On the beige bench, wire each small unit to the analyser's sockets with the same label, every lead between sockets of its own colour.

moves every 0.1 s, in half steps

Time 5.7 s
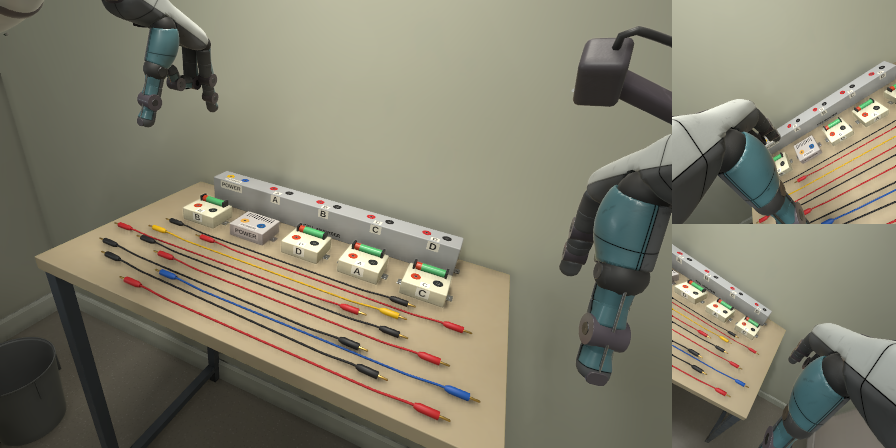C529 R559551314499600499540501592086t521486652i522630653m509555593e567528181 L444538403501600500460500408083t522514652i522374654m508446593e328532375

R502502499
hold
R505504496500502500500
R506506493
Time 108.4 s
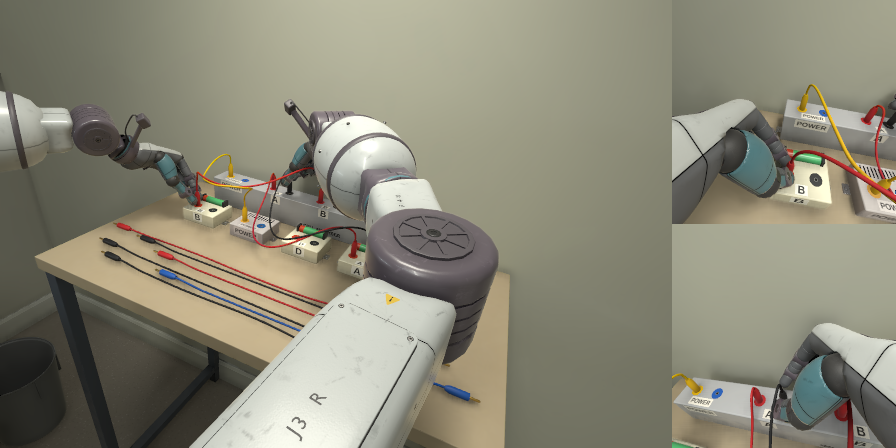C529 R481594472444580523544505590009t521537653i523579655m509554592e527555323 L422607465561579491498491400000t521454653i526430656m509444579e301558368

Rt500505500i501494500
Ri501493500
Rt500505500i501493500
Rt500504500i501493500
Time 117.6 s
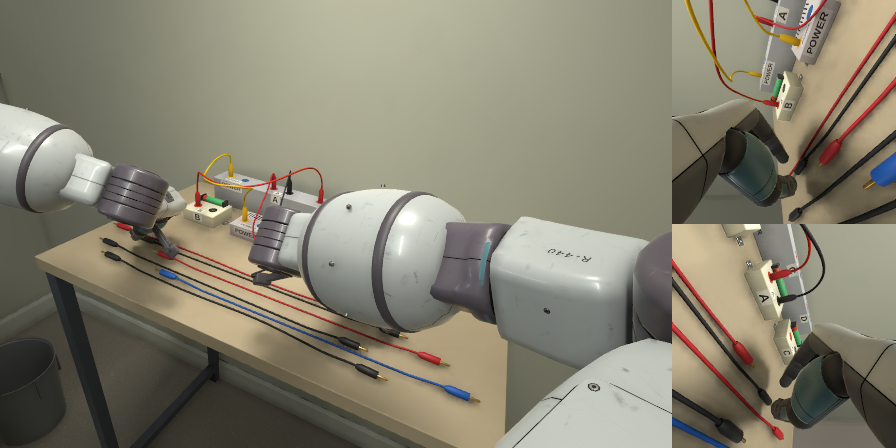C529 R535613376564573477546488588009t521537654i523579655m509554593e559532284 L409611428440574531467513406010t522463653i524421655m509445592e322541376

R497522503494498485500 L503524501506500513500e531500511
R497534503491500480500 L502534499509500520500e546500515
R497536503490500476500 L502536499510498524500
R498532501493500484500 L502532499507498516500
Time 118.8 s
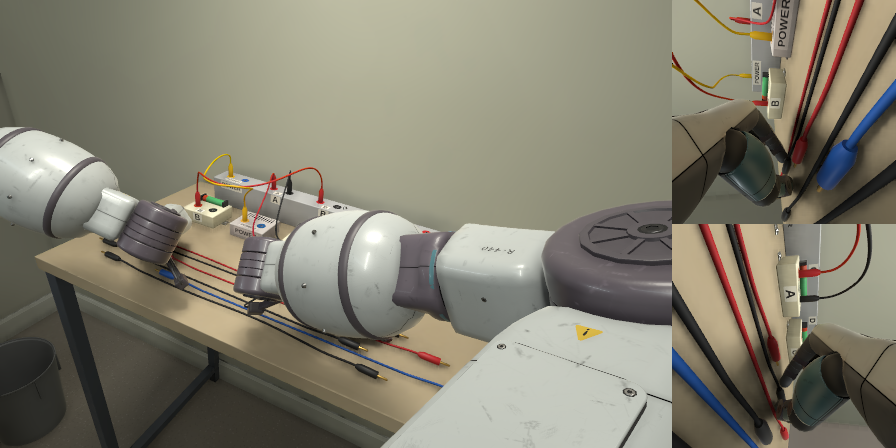C529 R534620376575560472543487589007t517539652i523579655m509554593e553535294 L409617428429561535466515407008t517461653i523420655m509445593e333543379

R503510501t511496502 Lt510503501
Rt508498501i500499500 Lt507500501
R502512499t505502501i501496500 Lt505497501i501505500
Rt504503501 L500516504t504496501
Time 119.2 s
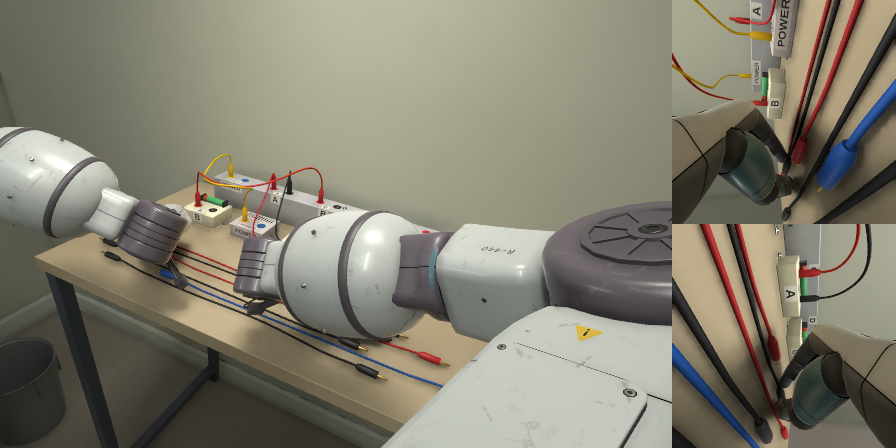C529 R534620375575560472543487589005t517540652i524577655m509554593e553535294 L409617428429561535466514407008t517461653i523420655m509445593e333543379

R502512499t504503501i500496500 Lt504495500i501506500
Rt504504501i500495500 Lt504494500i500502499
Rt505505500i501494500 Lt504494500
Rt505506500i501492499 Lt504495500
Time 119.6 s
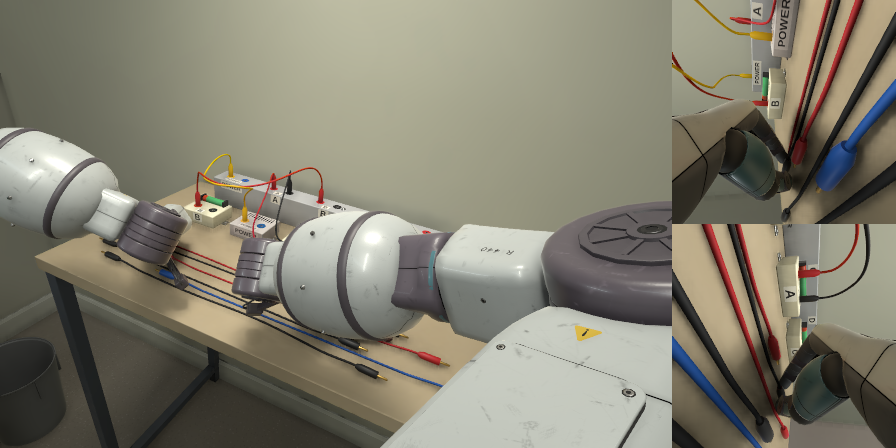C529 R534620375575560473543487589002t517543653i523576656m509554593e553535294 L409617428429561536466515407003t517456653i523421655m509445593e333543379

Rt504507500i501491499 Lt504495500i500501500
R503510501i501491499 L499514503t504494500i500501500
R502502499500500504500t504501500i501494499 L499506503497502497500
R501494497501500508500t504507497i502488496m500500498 L498496501495502493500t504495500i500501500
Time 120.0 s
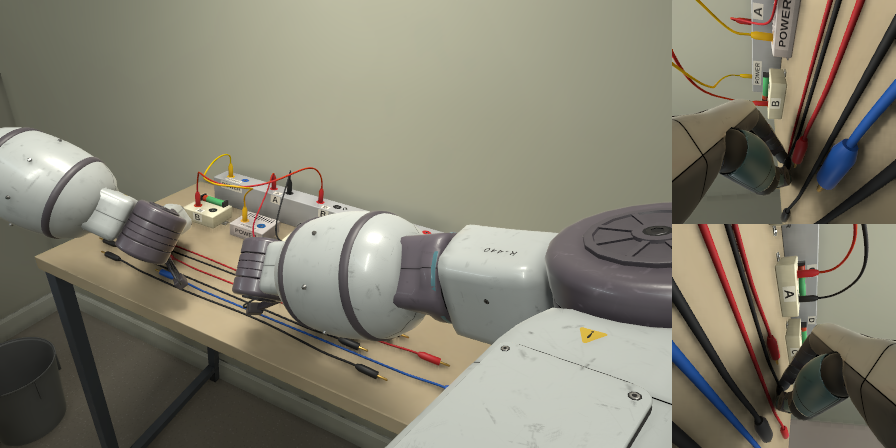C529 R534619375574561473543487589000t518546654i524573656m509554593e554535293 L409617428430562536466515407000t519451653i523421655m509445593e333543379

R499480492504500514500t504514495i503482493m500499496e516486471 L497484493493500488500t503495500
R494468485506500519500t504518494i503482493e523482457 L494470485489500481500t502495500e457486486
R490460476511500526500t503516495i502486495m500500496e533484442 L490460476487500475500t501495498i501507498
R485458471514498533500t502510497i501492498m500500496 L487456471486502469500t502491496i502511497m500501496
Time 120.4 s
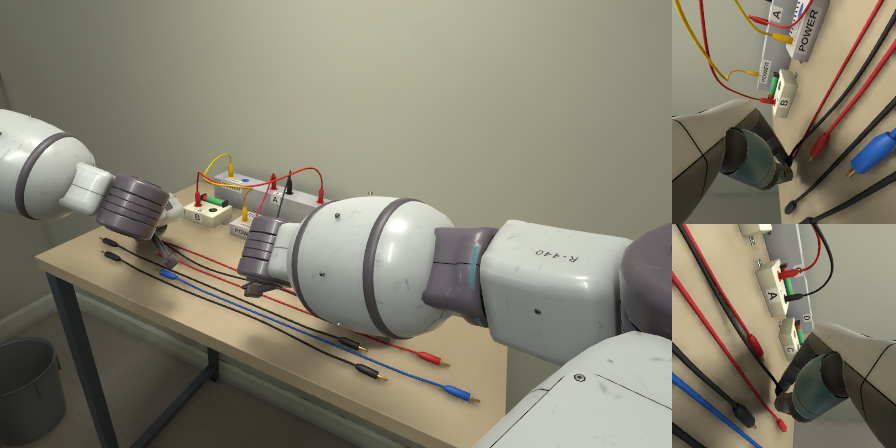C529 R532613372564573477545488589000t519546653i524571655m509554588e558532285 L409612424440574531467513406000t521448653i523421655m509445592e324541376

R484456472515498539500t503511496i502491497m500500496 L486456469481502462500i502512497
R481452476517500545500t503513496i502489496m500500496 L487452475479500457500t502489496i502512497m500500496
R481446486519500548500t503514496i503486495m500500496e542506412 L489446485477500451500t502487496i502513497m500500496e407506451
R480440498521500552500t503516495i502484494m500500496e535506415 L495442493475502448500t502485495i502514496m500500496e411506451
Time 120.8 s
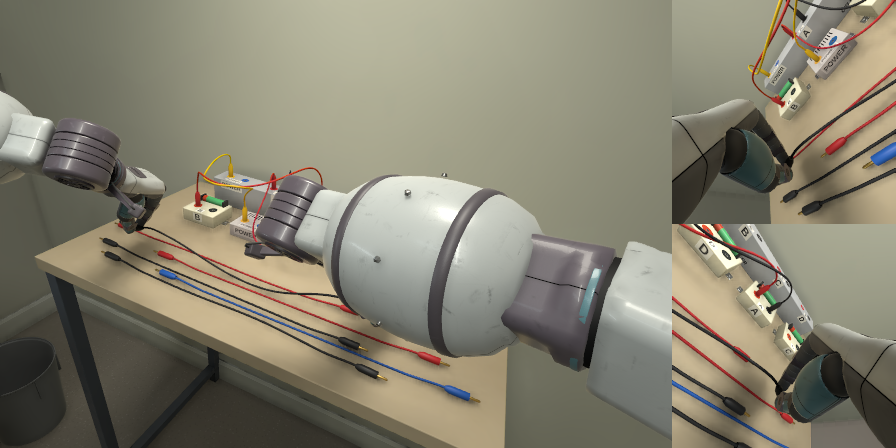C529 R527604369537592488547492588000t519546653i525572655m509554583e568533267 L407602419467593519470509405000t521448653i524423655m509446587e305542368

R477434517521500554500t503518494i502482494m500500496e528510429 L501434508475502448500t502484494i502516495m500500496e424510457
R477432536522498556500t504519493i503480493m500501497e521514447 L509432525475500448500t503482493i503518494m500500496e440512463
R476432561522498556500t504519493e512514473 L517432545475500448500m500500496e459510472
R473430579521498554500m500502498e505514496 L524432559477500447500m500500496e476510484
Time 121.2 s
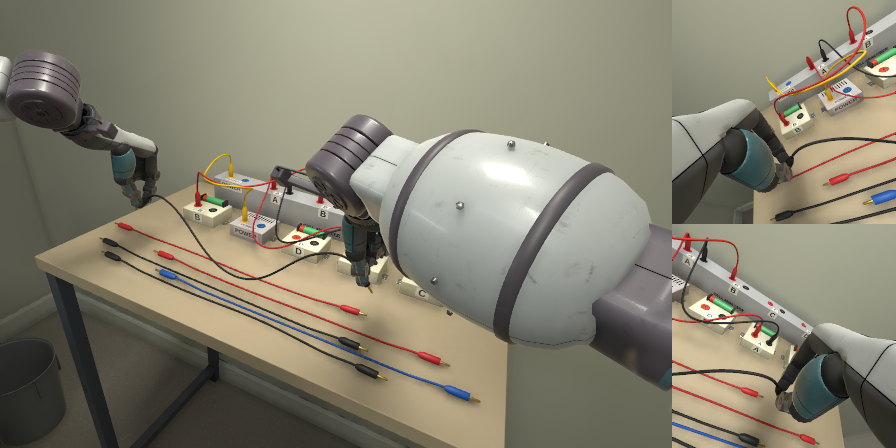C529 R520589378499600503549497587000t518547653i525571656m509555580e572535256 L411588424504600502471503404000t520447653i524423655m509446582e293544360

R469436594520498550500m500501499e496514521 L529436572478500449500m500499497e492508497
R467442604521500548500e491514539 L533442580479502452500
R466452611518500542500e485516555 L537452584482502458500
R463460616517500538500e479516566 L540460587483500462500
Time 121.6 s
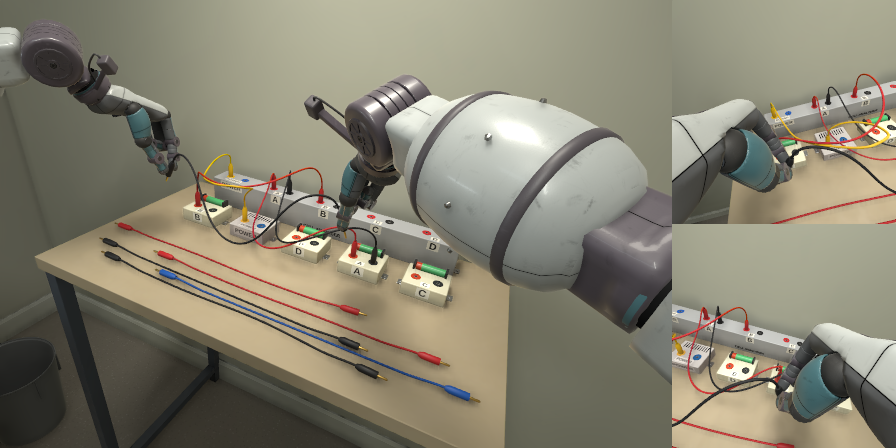C529 R511577400468594515548502587000t518548652i525571656m509556579e570537264 L420576439535593487470498405000t520447653i524423655m509445579e294545361

R459472616515500535500e475522572 L539472585485500465500
R457480612516500532500e471522574 L539478584488500468500
R460490598514500527500 L533490571491500474500
R463494581511500519500 L528496555493498479500
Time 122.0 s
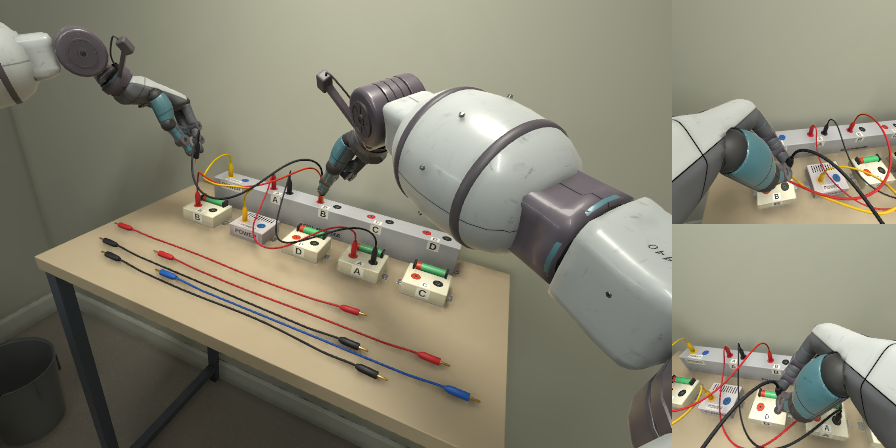C529 R502573422449583522547505588000t518548652i525571656m509556579e564541279 L428571455553582478469495405000t520447653i524423655m509445579e303548368

R470502557506500515500 L522502536496498486500
R479502537506502508500 L515504524498498490500
R488502518504502505500 L509504511
Rt505513496i501486495 L503500503499500498500
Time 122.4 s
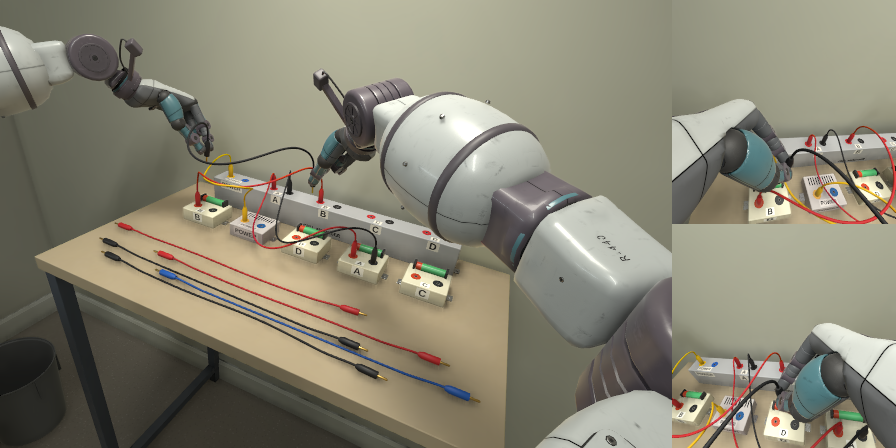C529 R498573429445580525547506588000t518548652i525571656m509556579e561544286 L431571459557579477469495405000t520447653i524423655m509445579e308550370

Rt505508498i500491497
Lt505483494m500499499
hold
hold
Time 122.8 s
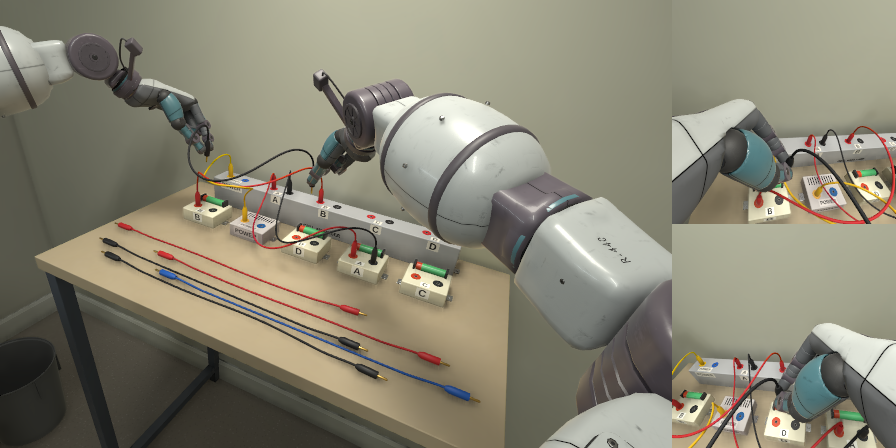C529 R498573429445580525547505588000t520546653i524572656m509556579e561544286 L431571459557579477469495405000t521447653i524423655m509444579e308550371

hold
hold
hold
hold
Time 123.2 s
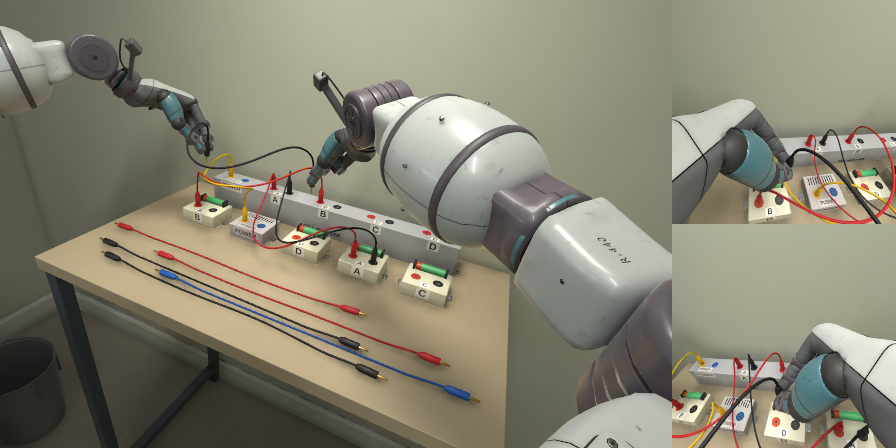C529 R498573429445580525547505588000t520546653i524572656m509556579e561544286 L431571459557579477469495405000t521447653i524423655m509444579e308550371

hold
R508500514t502509497 L500500500500496500500
R518498531500498500500e487496521 L502498499501492497500
R528500555498496501500 L505500496501484497500
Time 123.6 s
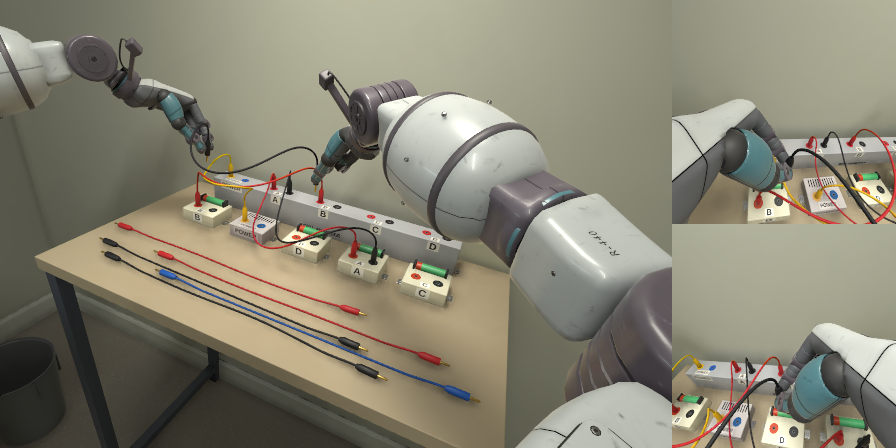C529 R500573433444580524546505588000t519546653i524572656m509556579e560544288 L431571459559578480473496404000t521447653i524423655m509444579e307550370

R536500572498496501500 L508506494500476496500
R539508575498496501500 L515514495499468494500
R539512568498496501500t502511497i502489497 L524526494499464494500e496486495
R532520558498496501500t502513496i502487496 L533536495499464494500
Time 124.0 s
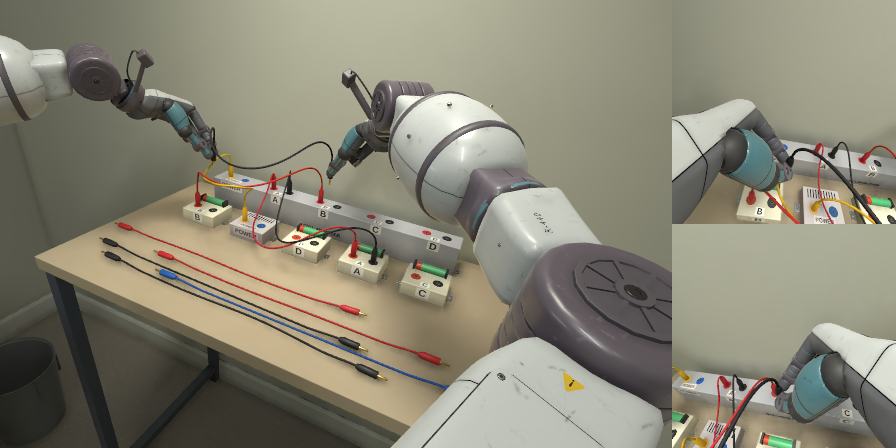C529 R508575448443580520543508590000t519546653i524571656m509556579e552548300 L435575459565575494496496400000t521447653i524423655m509444579e305548369

R528522549498496501500t503515496i503485495e465514539 L534542494499464494500
R523532542498498501500t503517495i503483494 L516558493499462494500
R518538536498498501500t503515496i502485495 L495566493501464493500
R512542527500496500500t503516495i502483494 L473572494500470496500
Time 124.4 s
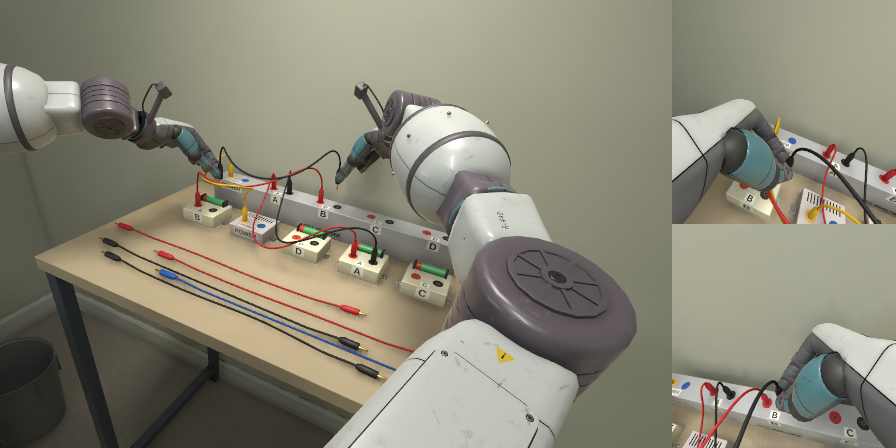C529 R512582456441579517540510591000t518547653i524571656m509556579e544552308 L437587458568572511521495402000t521447653i524423655m509444579e306551369

R508540518500498500500t504514495i502485494 L470568496500478496500t502482493i502519494
R506540508t504509497i502491497 L477560497e483520492
R503534503 L488552497500496500500
R503526501i501491497 L497534499
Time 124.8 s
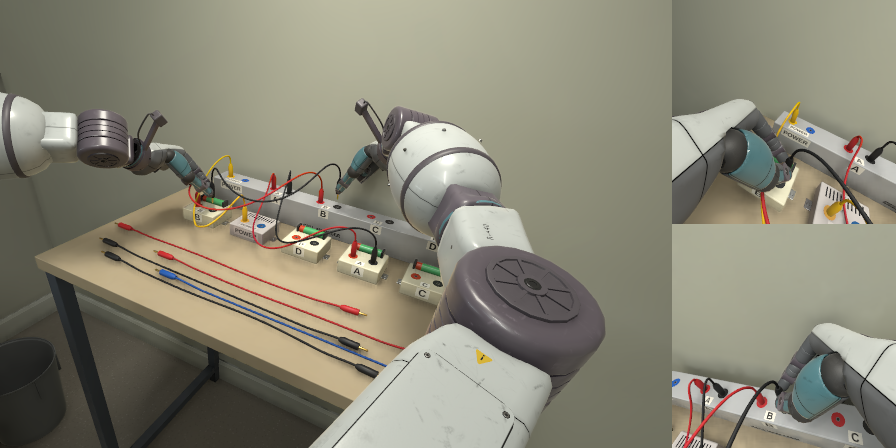C529 R513590458441579516539510591000t519546653i525571655m509556579e542557310 L433599458568571517529495404000t520447653i524423655m509444578e302556368

R502522499 L500526500
R501510502 L501512502
hold
hold
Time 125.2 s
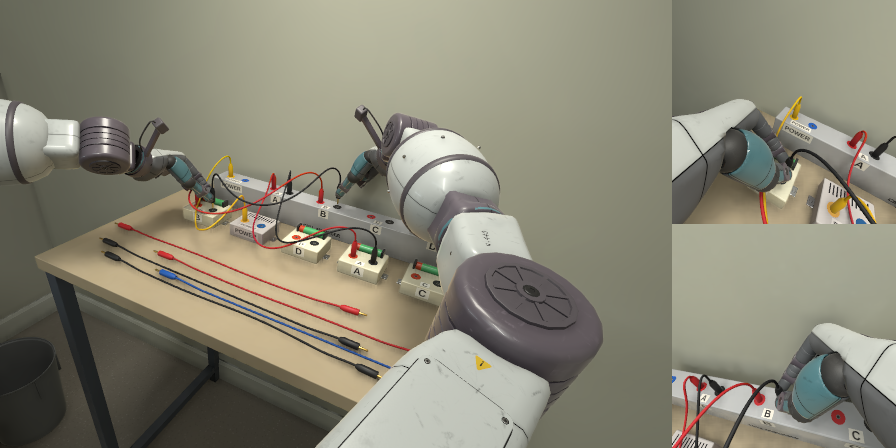C529 R513592458441579517540510591000t519547653i524572655m509556579e542558310 L433601458568572517529495404000t520447653i524424655m509444578e303557368

R500500500
hold
R500502500
hold
hold
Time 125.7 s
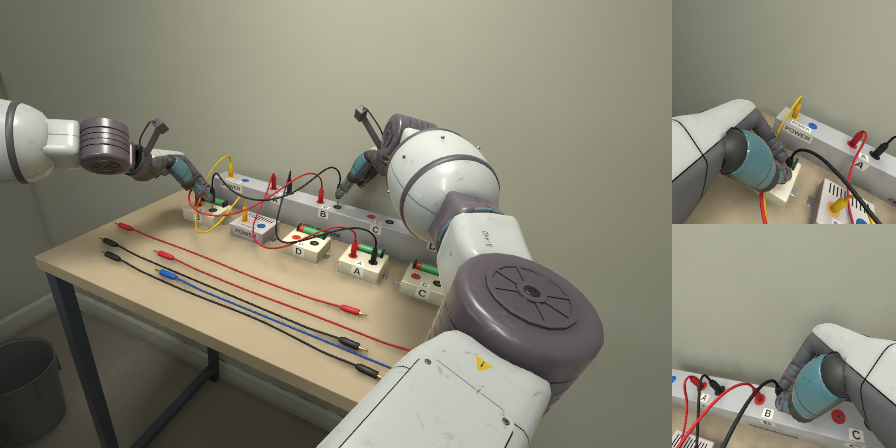C529 R513592458441579517540510591000t519547653i524572655m509556579e543558310 L433601458568572517529495404000t520447653i524424655m509444578e303557368

R500504500 L500504500
R503508501 L501508502
R503512501 L501510502
R501512502 L499512503
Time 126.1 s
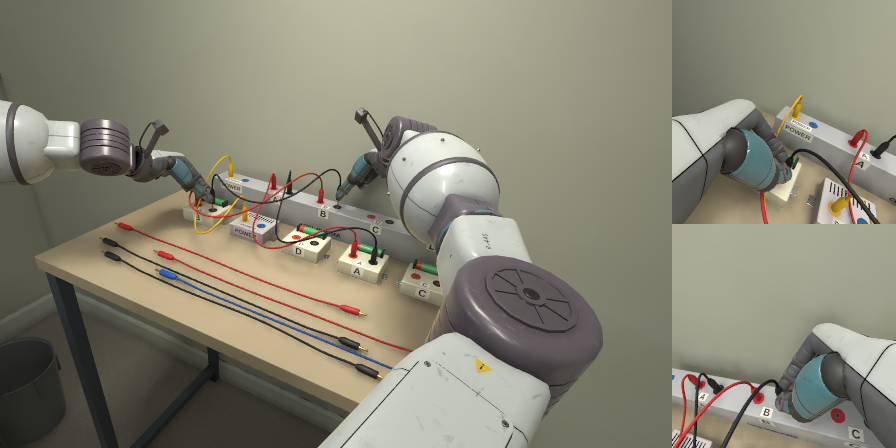C529 R514593458441579517540510591000t519547653i524572655m509556579e543559310 L433602458568572517529495404000t520447653i524424655m509444578e303558368

R500514500 L498516501
R500512500 L498516501
R501510502 L501514502
hold
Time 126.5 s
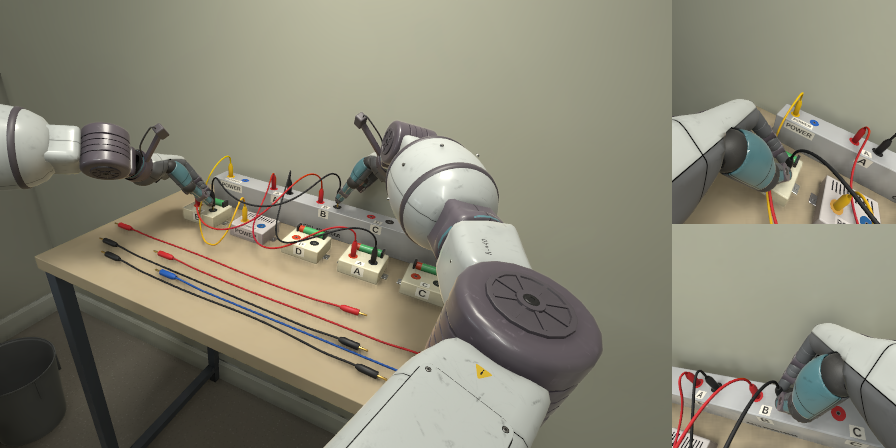C529 R514595458441579517540510591000t519546653i524571655m509556579e543560310 L433603458568572517529496404000t519447653i524424655m509444578e303559368

Rt502510497i502490497
R498504501t502512496i502488496
Rt502514496i502486496
Rt503516495i502485495
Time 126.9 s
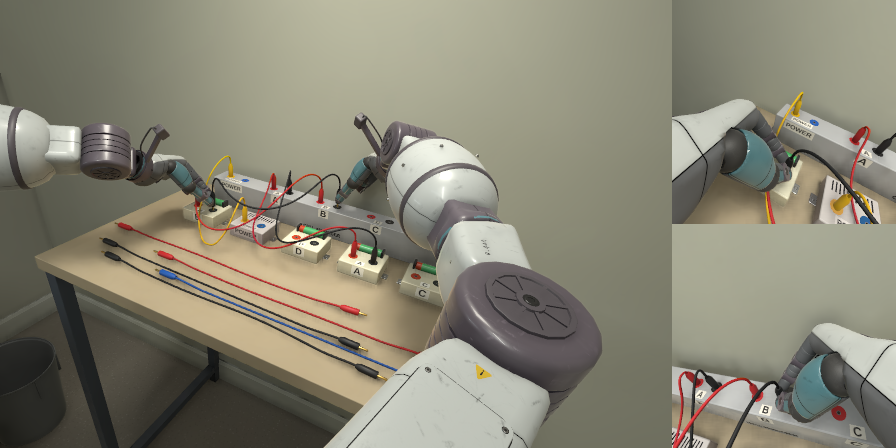C529 R513595458441579517540510591000t518547653i524571655m509556579e543560310 L433603458567572517529496404000t519447653i524424655m509444578e303559368

Rt504517494i503483494
Rt504519493i503481493
R501506502 L501508502497498499500
R501510502 L502510499497482499500
